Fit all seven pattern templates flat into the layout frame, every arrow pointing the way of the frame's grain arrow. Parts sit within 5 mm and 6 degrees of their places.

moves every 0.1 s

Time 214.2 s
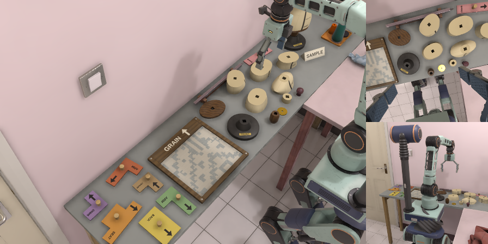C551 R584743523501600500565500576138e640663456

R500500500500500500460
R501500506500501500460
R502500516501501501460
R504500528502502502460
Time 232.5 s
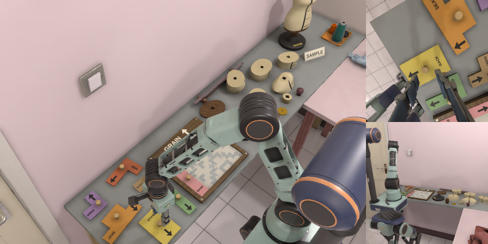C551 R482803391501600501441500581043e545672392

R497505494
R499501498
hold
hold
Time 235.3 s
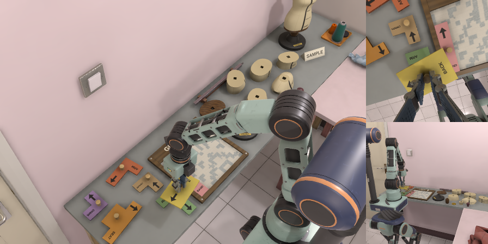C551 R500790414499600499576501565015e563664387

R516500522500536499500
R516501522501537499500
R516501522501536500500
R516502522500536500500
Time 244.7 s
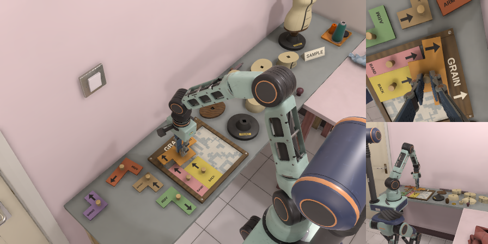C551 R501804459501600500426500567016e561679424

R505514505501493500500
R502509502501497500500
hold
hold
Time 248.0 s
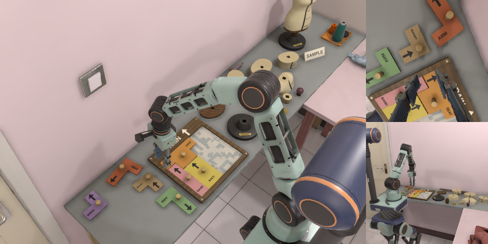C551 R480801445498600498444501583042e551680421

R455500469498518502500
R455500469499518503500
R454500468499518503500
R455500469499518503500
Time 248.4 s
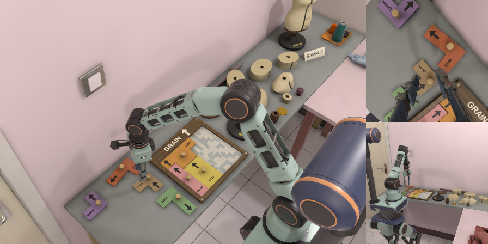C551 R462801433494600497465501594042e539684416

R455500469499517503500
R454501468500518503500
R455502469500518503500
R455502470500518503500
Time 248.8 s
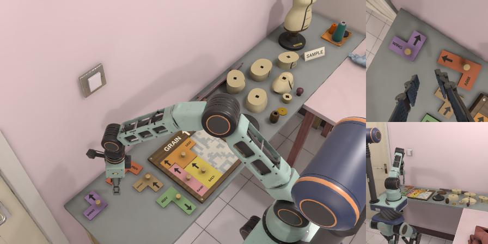C551 R442802420491600499491500600042e526690408

R461503474500516503500
R467505477500513503500
R477506484500509502500
R486507490500505502500
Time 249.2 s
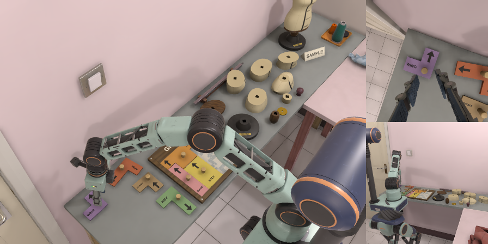C551 R427804410488599501512500599042e516697401

R493504496
R498501499500501501500
hold
hold
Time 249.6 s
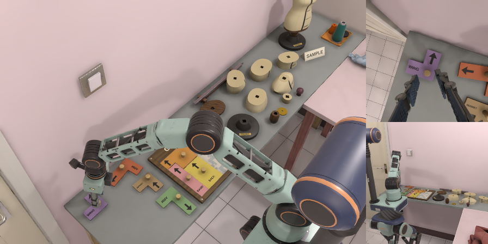C551 R426805409487599502514500599042e515698400

R499512501
R497522501500499500492e493512505
R497521500e493511505
R498512500500500500486e496507502
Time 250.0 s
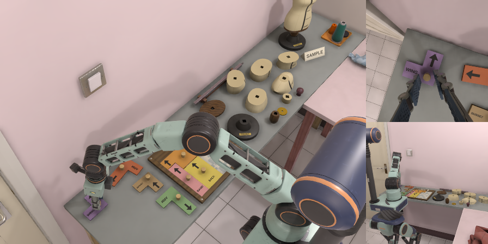C551 R425812409487599502513500599032e513702402

R499506500
R500503500500500500472
R500501500
hold
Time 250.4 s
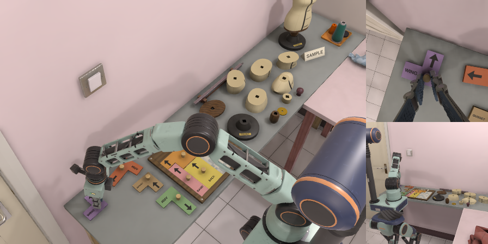C551 R425813409487599502513500599017e513703402

hold
R501491501
R504480504
R513471510
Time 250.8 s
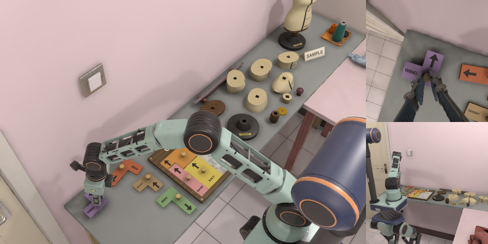C551 R427808410487599502513500599016e514700402

R523470516
R533474522
R539480527
R543486530
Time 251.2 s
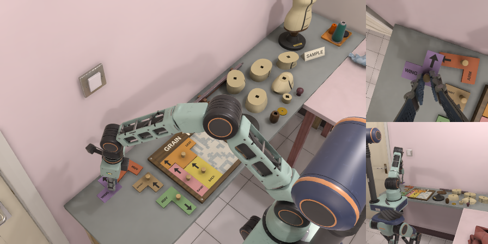C551 R442797420486599502513500599015e527688405

R543490530
R543494530
R544497531501501499500
R545499531
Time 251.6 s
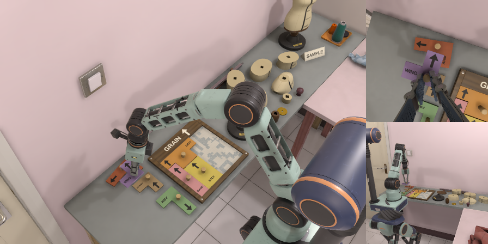C551 R461795434486599502514500599015e540679409

R544500530
R544500531
R544500532
R544500531
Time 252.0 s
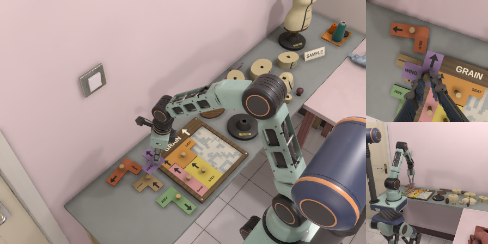C551 R480795447486599502514500599015e552675411

R544500531
R544501531
R545502531
R544504531
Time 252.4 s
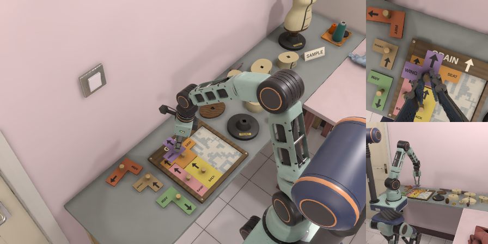C551 R500795460486599502514500599015e562672413

R543505531500501499500
R543509531
R542512529
R535516524e515506517
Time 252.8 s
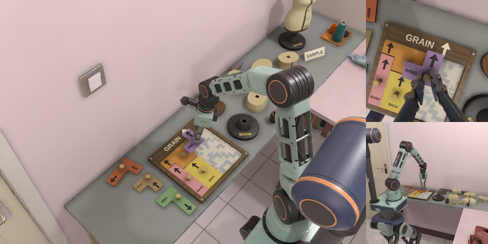C551 R518799473487599502515500599015e569673418

R527519518e511508518
R516519512e504507514
R507515506e499506510
R502509502
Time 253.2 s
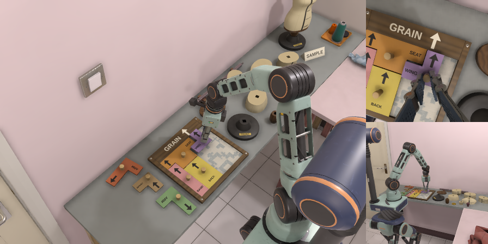C551 R524807477487599502515500599015e572676425

hold
hold
hold
R500501500
R500503499
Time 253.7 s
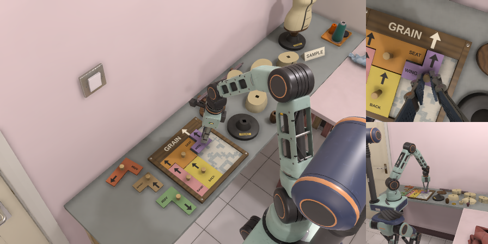C551 R524807477487599502515500599015e571676425

R500505499499501500500
R500505500
R500505500
R498504500
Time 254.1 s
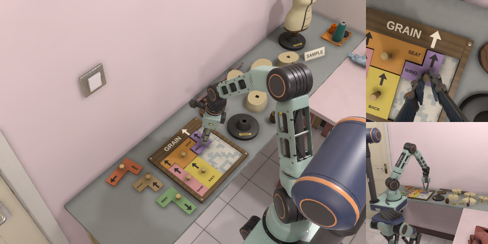C551 R524810477487599501516501599015e571677426

R496503499
R497502500
R499501500
R499501500500500501500
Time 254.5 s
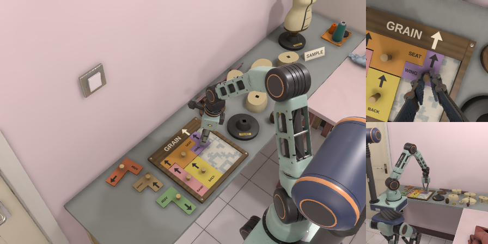C551 R523811477487599501516501599015e570678427

hold
hold
R499500500500500500516
hold
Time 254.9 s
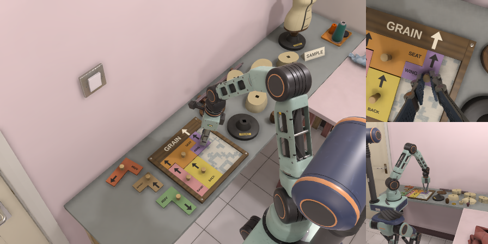C551 R523811477487599501516501599015e570678427

hold
hold
hold
hold
R500491500
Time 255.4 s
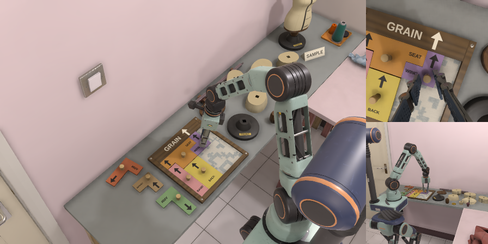C551 R523811477487599501516501599032e570678427

R498481499
R488476495500502500500
R476479490500505501511
R463488485501508502500
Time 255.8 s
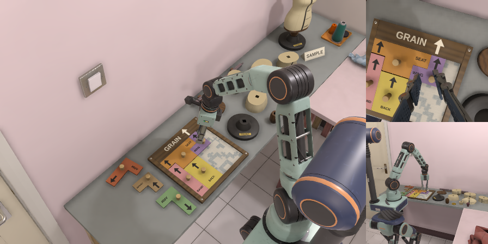C551 R520803475486599502518501598032e569675421

R456496481501509502500
R453500480500510502500
R453500480500510502500
R453500481501510502500
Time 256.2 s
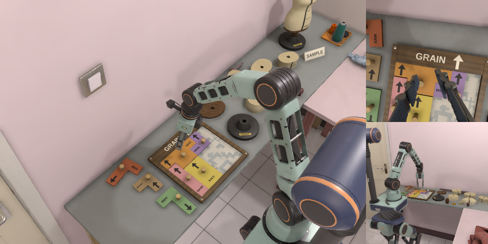C551 R498801467484599505533501594043e560675418

R452500480501510502500
R453500481501510503500
R453500480501510503500
R452500480501510502500
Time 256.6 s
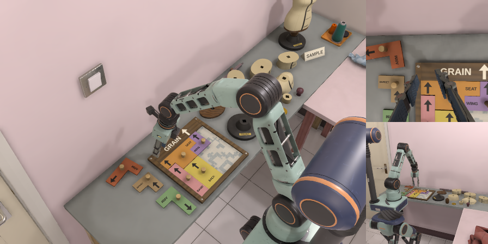C551 R477801458482598509547500588043e548678414

R453501480501509502500
R453502480501509503500
R454503481501510503500
R459504483502509502500
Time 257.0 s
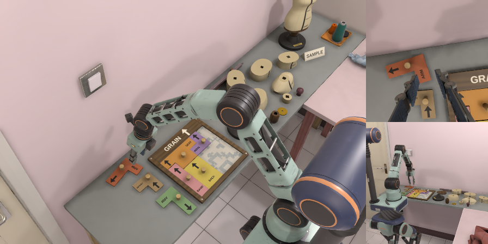C551 R456802450481597513560501580043e535683408

R466505486502507501500
R477505490501505501500
R486506494500503501500
R493504498
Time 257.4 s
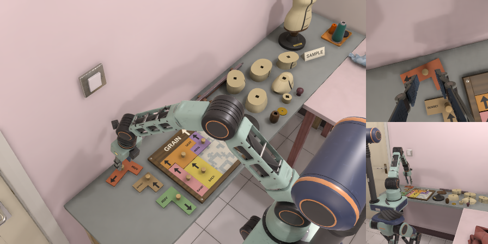C551 R445804445482597517566500575043e526688404

R497501499500500501500
R500500500
hold
hold
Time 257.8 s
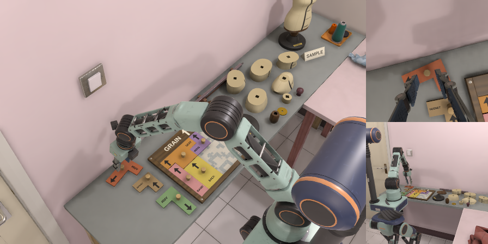C551 R445805445481597517566500575043e526688404

hold
R498511502
R496521503501500500492
R496521503
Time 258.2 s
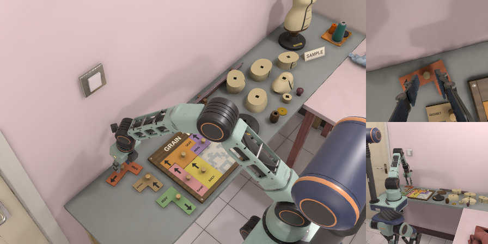C551 R444810446481597517566500575037e524691405

R497512502500500500486
R499506502
R500503501500500500471
R500501500
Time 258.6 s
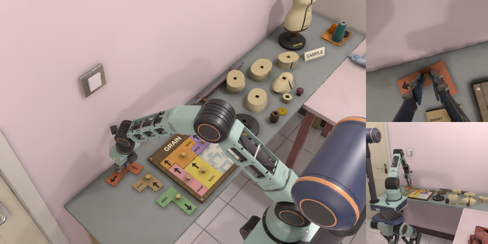C551 R443813446481597517566499575018e522693406

R500501500
hold
hold
R502491501500501500500
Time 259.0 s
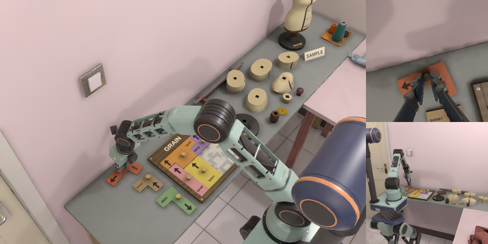C551 R443813446482597517566499575016e522693406

R505480502500503500500
R515471506500508500500
R526469510500514500500
R537473514500520500500
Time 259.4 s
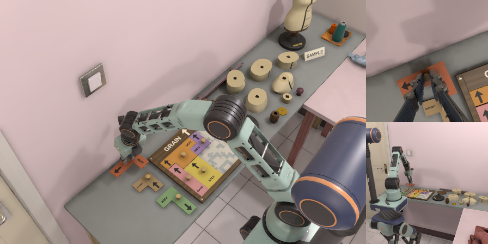C551 R449802449483597519575500567016e528686403

R544480517500525500500
R547487519500527499500
R549491520500527499500
R549495520500527499500
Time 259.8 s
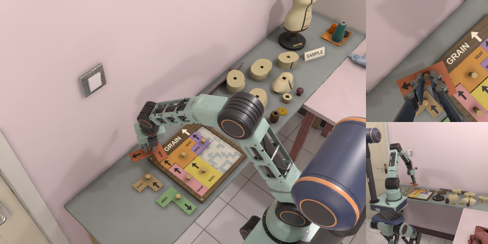C551 R470795457491597525594500533016e536678398

R550497520499528499500
R550499519499528499500
R550500520500528499500
R550501520501528499500
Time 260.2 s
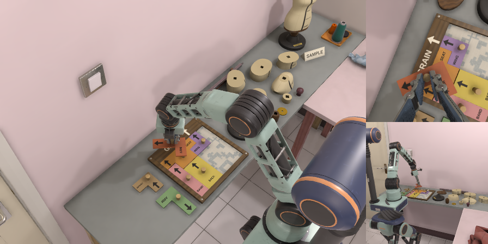C551 R492794465502597525600500492016e541675397

R549502520500528499500
R549504520500528499500
R550506521500528499500
R549508520500527500500
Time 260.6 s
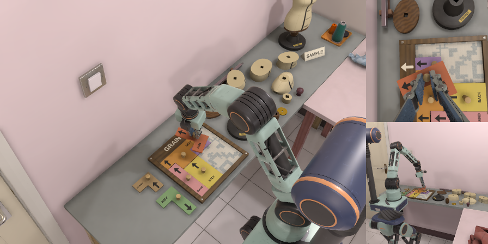C551 R516796475514597521584499446016e543675399

R547512520500526500500
R539516517500522499500
R530520513500517499500
R518519508501511500500
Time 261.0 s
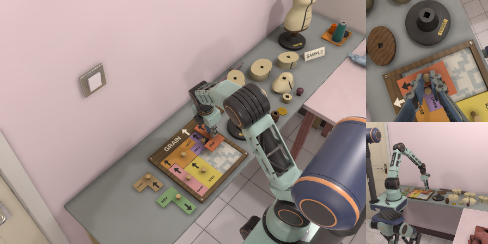C551 R531803481520597516566499425016e541678406

R509515503501505500500
R502508500
R500503500
hold
hold
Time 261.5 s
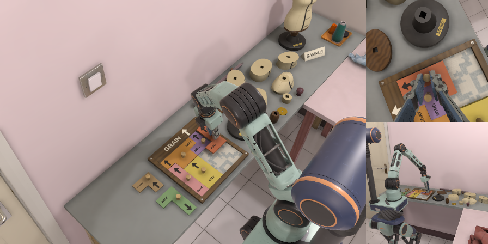C551 R533807482521597516563500422016e539680408

hold
R500502500
R500504501
R500505501
R500505500
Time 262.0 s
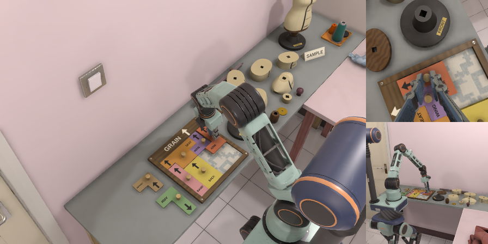C551 R533808482521597516563500422016e538681409

R500505501
R499503503
R499502503
R500502501
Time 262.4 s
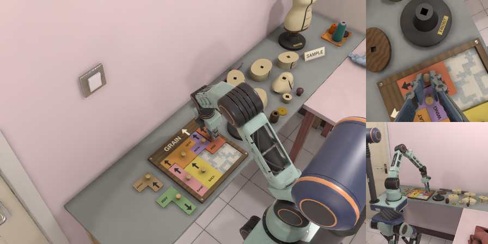C551 R533810483521597516563499422016e537682410

hold
hold
R500500501500500500515
hold
